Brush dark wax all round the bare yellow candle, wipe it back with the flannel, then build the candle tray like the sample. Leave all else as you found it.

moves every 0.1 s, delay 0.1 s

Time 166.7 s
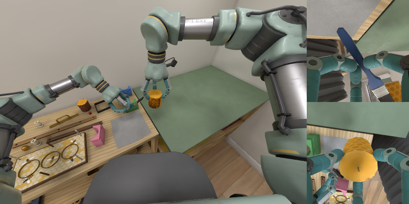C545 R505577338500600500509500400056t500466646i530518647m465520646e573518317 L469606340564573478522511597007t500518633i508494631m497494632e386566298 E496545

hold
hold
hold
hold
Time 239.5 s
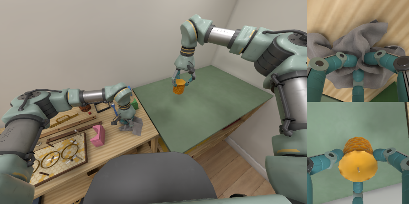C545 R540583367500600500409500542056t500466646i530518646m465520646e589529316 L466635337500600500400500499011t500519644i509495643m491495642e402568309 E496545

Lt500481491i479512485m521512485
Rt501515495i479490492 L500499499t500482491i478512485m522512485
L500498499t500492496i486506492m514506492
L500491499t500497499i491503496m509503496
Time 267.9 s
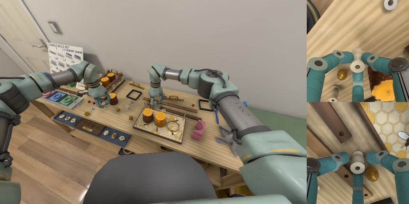C545 R506631374500600500400500493031t500476646i520512647m480512647e557559327 L422623366500600500417500556016t500515646i515492646m486492646e391553303 E496545

Ri495497500m505497500
R502499499t500505500i495497500m505497500
Rt500506500i495497500m505497500
Rt500506500i495497500m505497500
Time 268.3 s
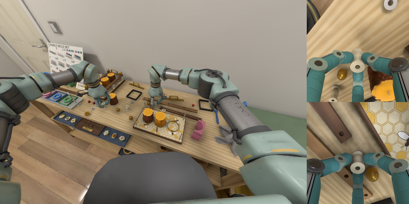C545 R506631375500600500400500493021t500481647i516509647m484509647e557559327 L422623366500600500417500556016t500515646i515492646m486492646e391553303 E496545

Rt500501499i498499499m502499499
Rt500505497i492496496m508495496
Rt500510495i486492492m514492492
Rt500514493i483490489m518490489
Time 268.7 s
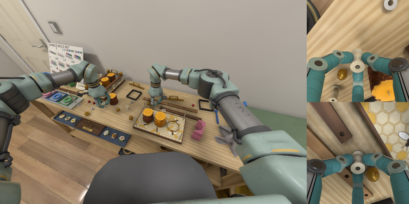C545 R506631375500600500400500493017t500483647i514508647m486508647e558559327 L422623366500600500417500556016t500515646i515492646m486492646e391553303 E496545

Ri484491490
hold
Rt500512494m517490490
hold
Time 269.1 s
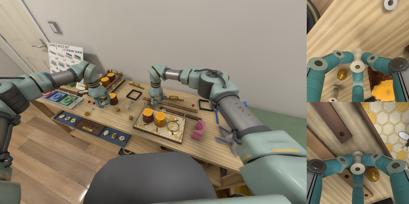C545 R506631375500600500400500493015t500484646i514507646m486508647e558559327 L422623366500600500417500556016t500515646i515492646m486492646e391553303 E496545

hold
R501490499 L501491499
R503481497 L505483499
R512471490500499500500 L519476498500503500500
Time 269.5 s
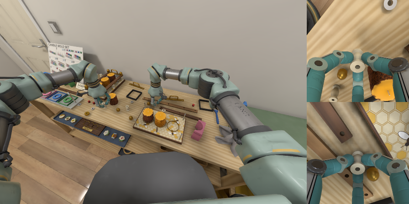C545 R506629374500600500400500492015t500484646i513507646m486508647e558557327 L422621366500600500417500556016t500515646i515492646m486492646e391552302 E496545

R524466481500498500500i484493491 L536473498500506500500
R539464470 L555472498500510500500t500487493i486510491m514511491
R551465461500497500500 L568471498500512500500
R558466456500497500500 L575472498500513500500
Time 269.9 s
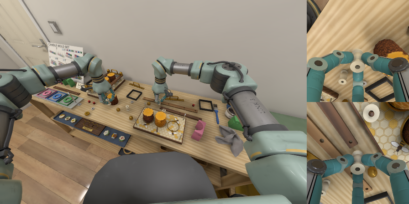C545 R514619368500600500400500491015t500484646i513507646m486508647e568551326 L434614366500600500422500562016t500515646i515492646m486493646e395549305 E496545

R560466454500496500500 L576472498500514500500
R560466453499497500500 L576472497500514500500
R558467454499497500500 L575472497500514500500
R554470457499497500500 L575472498500514499500
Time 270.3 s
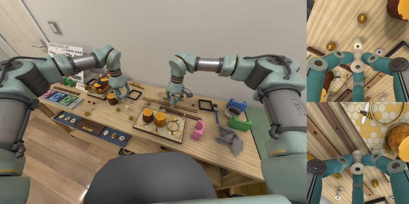C545 R536607352500600501401500487015t500484646i513507646m486508647e596542316 L462604365500600500434500575016t500515646i514492646m486493646e412541314 E496545

R546474463 L574474498500513499500
R532487473499498500500 L566483498500512499500
R519498484 L554496497500510500500
R508504492 L534508498
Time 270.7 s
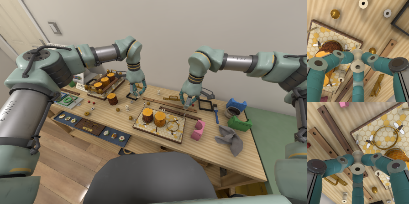C545 R548602342499600501401499484015t500484646i513507646m486508647e609539307 L484598365500600500445500584016t500515646i514492646m486493646e430538319 E496545

L516515499
L504512499
Li487510492m515509491
Ri484494491m517489489 L499501498
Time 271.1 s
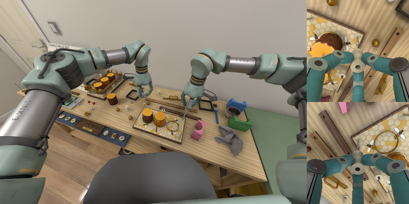C545 R549603341500600500401500484015t500484646i513507646m486508647e610539306 L488602364500600500447500585016t500515646i514492646m486493646e434540319 E496545

hold
hold
hold
hold
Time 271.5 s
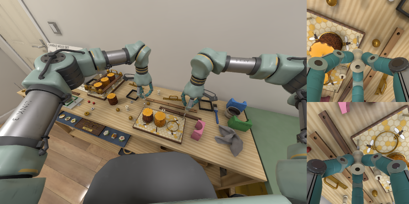C545 R549603341500600500401500484015t500484646i513508646m486507647e610539307 L489602364500600500447500585016t500515646i515493646m486492646e434540320 E496545

hold
R497499499 L497499498i486509492m513510492
L497499498
L497499499
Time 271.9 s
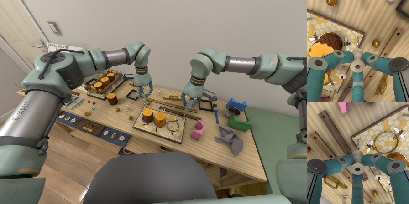C545 R548603341500600500401500484015t500484646i513508646m486507647e610539307 L488602364500600500447500585016t500515646i515493646m486493646e433540319 E496545

hold
hold
hold
R499507498501500500500 L499505498
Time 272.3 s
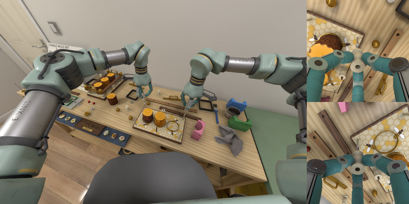C545 R548603341500600500401500484015t500484646i513508646m486507647e610539307 L488603364500600500447500585016t500515646i515493646m486493646e433541319 E496545

R499516498502500500500 L499511498
R499521498 L499517498501501500500
R499520499i485493492m518491489 L499520499
R499516499501500500500 L499517499
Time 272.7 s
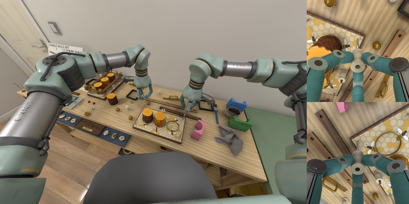C545 R548609341500600501401500484015t500484646i513508646m486508647e610543307 L488607364500600501448500585016t500515646i515493646m486493646e433544320 E496545

R499512499 L499513498
L499509498
L499507498
hold
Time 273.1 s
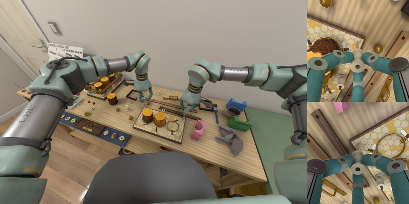C545 R548612341500600502401500484015t500484646i513508646m486508647e610545307 L488611364500600501448499586016t500515646i515493646m486493646e432546320 E496545

R499499499
hold
hold
R499507499 L499508498
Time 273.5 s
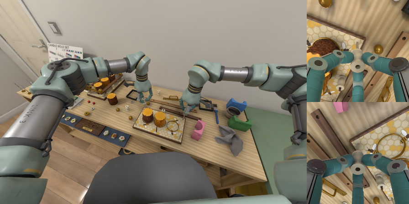C545 R548612341500600502401500484015t500484646i513508646m486508647e610545307 L488612364500600501448499586016t500515646i515493646m486493646e432547320 E496545

R499517498 L499517498
R499528498e497515504 L499528498
R499533499 L499533499
R499530499 L499531499e503526502
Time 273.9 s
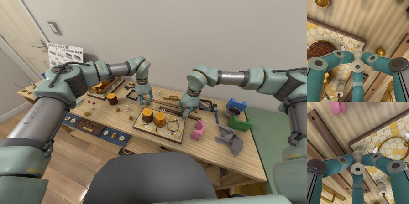C545 R548619341500600502401500484015t500484646i513508646m486508647e610548308 L488619364500600501448499585016t500515646i515493646m486493646e432550321 E496545

R499524499 L499525499
R500514498 L499514499
R499505499 L499505499
hold
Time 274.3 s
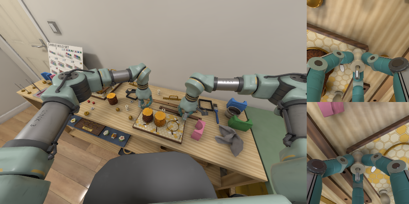C545 R548626341500600502401500484015t500484646i513508646m486508647e610552308 L488626364500600501448499586016t500515646i515492646m486493646e433556321 E496545

hold
hold
Rt500509496i488495494m514492492 Lt500490495i490507495m510508494
Rt500503499i496498498m505497498 Lt500496498i496502498m504503498
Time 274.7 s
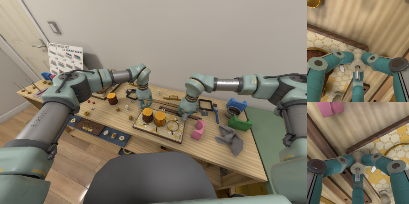C545 R548626341500600502401500484015t500484646i513508646m486508647e610553309 L488626365500600501448499585016t500515646i515492646m486493646e433556321 E496545

Rt500499500i501500500m499500500 Lt500501500i501500500m499500500
Rt500498500i502501500m498501500 Lt500502500i502499500m498499500
Rt500497500i502502500m497502500 Lt500503500i503499500m498499500
Rt500496500i503502500m497502500 Lt500504500i503498500m497498500
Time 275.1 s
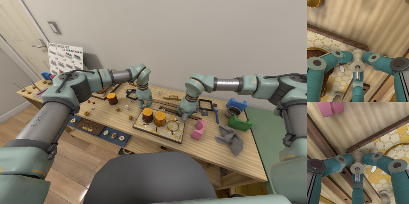C545 R548626341500600502401500484021t500481646i516509646m484509647e610553309 L488626364500600501448499585021t500518646i517491646m484491646e433556321 E496545

Rt500488500i510506500m490506500 Lt500505500i504498500m496497500
Ri510506500m490506500 Li502498500
Ri508505500
Rt500497500 Lt500501500
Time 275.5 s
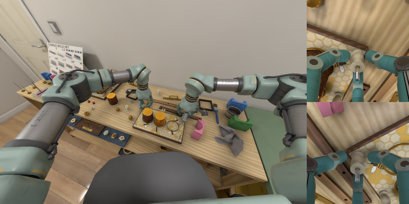C545 R548626341500600502401500484041t500471647i524514646m475514647e610553308 L488626364500600501448499585029t500522646i520489646m480489646e433556321 E496545

hold
hold
hold
hold
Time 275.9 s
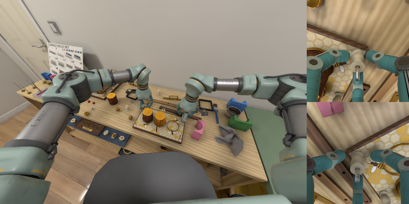C545 R548626341500600502401500484046t500469647i526516647m473516647e610553308 L488626364500600501448499585030t500523646i520489646m480488646e433556321 E496545

R499497499 L499497498
R499490499 L499490498
R499480499 L499479499
R499464499500499500500 L497463499
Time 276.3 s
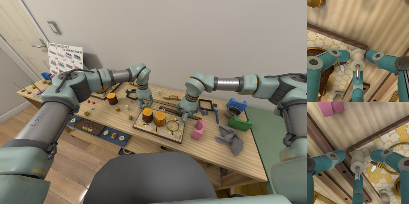C545 R548624341500600502401500484046t500469647i527516647m473516647e610551308 L488624364500600501448499585030t500523646i520489646m480488646e433555321 E496545

R499452499500495500500 L493451499
R499449501500484500500 L476448499
R499455502500471499500e496467498 L457455500500501500500
R498471504500460499500 L438472500499502500500
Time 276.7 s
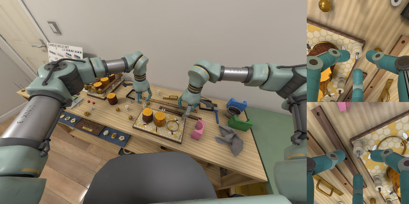C545 R548611342499600502403500474046t500469647i527516647m473516647e610545307 L484610365500600501448499586030t500523646i520489646m480488646e430547320 E496545

R498485506500454499500 L428491501499503500500
R498496507500451499500 L436515500
R499500507500450499500 L452531500499502500500
R499501506500450499500 L472536499
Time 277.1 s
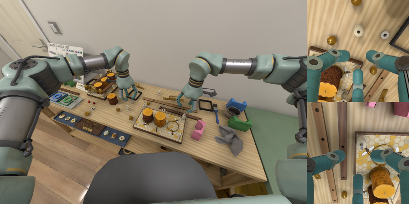C545 R548606344499600502429501430046t500469647i527516647m473516647e609538307 L463609366500600500450500587030t500523646i520489646m480488646e415543315 E496545

R500501506501450499500 L487530499
R500501506501450499500 L496519499
R500500506501450499500
R499500506500450499500
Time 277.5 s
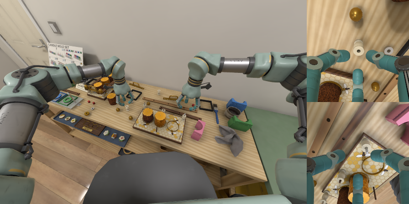C545 R548607347499600502486501401046t500469647i527516647m473516647e607536308 L458619366500600499451500587030t500523646i520489646m480488646e410550314 E496545

R499500506500450499500
R498501506500450499500
R499501506500450499500
R499501506500450499500
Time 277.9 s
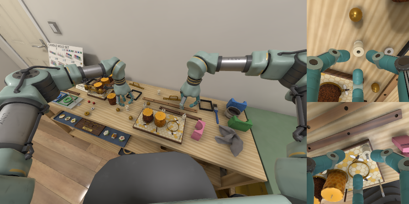C545 R548608349500600501535501406046t500469647i527516647m473516647e606535309 L458619366500600500451500587030t500523646i520489646m480488646e411550314 E496545

R499500506500450499500
R499500506500450500500
R499500506500450500500
R499501507501450500500
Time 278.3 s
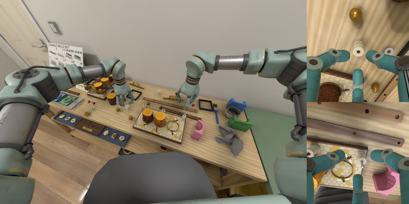C545 R547608351500600500580500440046t500469647i527516647m473516647e604534310 L458619366500600500451500587030t500523646i520489646m480488646e411550314 E496545

R499501507501450499500e491495504
R499501506500450499500
R499500506500450499500
R499501506500450500500
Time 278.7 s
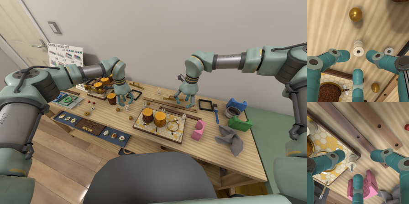C545 R547609354500600501600500501046t500469647i527516647m473516647e601532311 L458619366500600500451500587030t500523646i520489646m480488646e411550314 E496545

R499500506500450500500
R500501506500450500500
R500501506500450500500
R499503506500450500500
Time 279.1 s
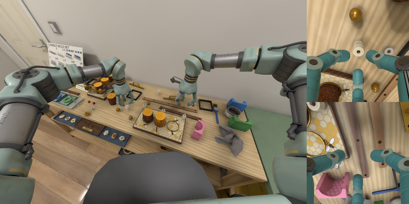C545 R547610356500600500584500555046t500469647i527516647m473516647e599532312 L458619366500600500451500587030t500523646i520489646m480488646e411550314 E496545

R499508506500452499500
R499521505500458499500
R499534504500467500500
R500536502500480500500
